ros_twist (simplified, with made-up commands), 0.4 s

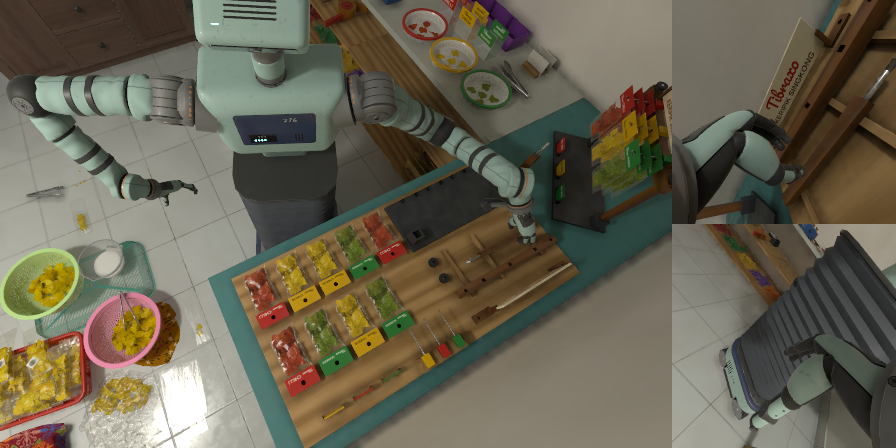R 63 -378 712, 1 0 -100, -50 87 -1, 81, tips 13 -10 103, 18 89 104, 3 90 105. L 330 664 874, -13 27 -95, -91 -41 0, 32, tips 12 -17 104, 18 -62 105, 3 -62 105. Base. Camera 655 73 1749, -40 7 -91, 8 100 4

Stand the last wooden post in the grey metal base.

right_twist: {linear: {x: 0.000, y: 0.000, z: 0.000}, angular: {x: 0.00, y: 0.00, z: 0.00}}
right_gripper: {position: 0.081}
right_thumb: {thumb_x: 0.000, thumb_y: 0.000, thumb_z: 0.000}
right_index: {index_x: 0.000, index_y: 0.000, index_z: 0.000}
right_middle: {middle_x: 0.000, middle_y: 0.000, middle_z: 0.000}
left_twist: {linear: {x: 0.001, y: -0.002, z: -0.008}, angular: {x: 0.02, y: -0.01, z: 0.01}}
left_gripper: {position: 0.032}
left_thumb: {thumb_x: 0.000, thumb_y: 0.000, thumb_z: 0.000}
left_index: {index_x: 0.000, index_y: 0.000, index_z: 0.000}
left_middle: {middle_x: 0.000, middle_y: 0.000, middle_z: 0.000}
cmd_vel: {linear: {x: 0.000, y: 0.000}, angular: {z: 0.000}}
